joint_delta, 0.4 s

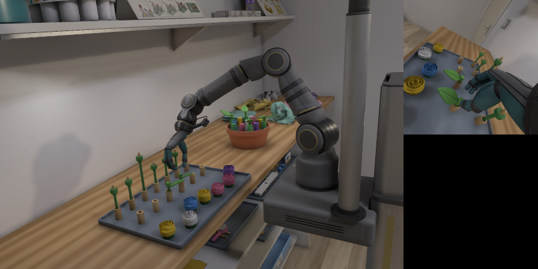R joints 18 25 36 99 29 47 -64, 458 205 102, -21 11 -97, 44 90 0, 23, tips 12 22 105, 20 57 105, 5 57 105. Torso joints 538. Base. Camera -167 1029 524, 51 -81 -30, -85 -51 -8

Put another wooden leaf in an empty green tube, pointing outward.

R499530499517500464473499t500502500i500500500m500499500 B500500500
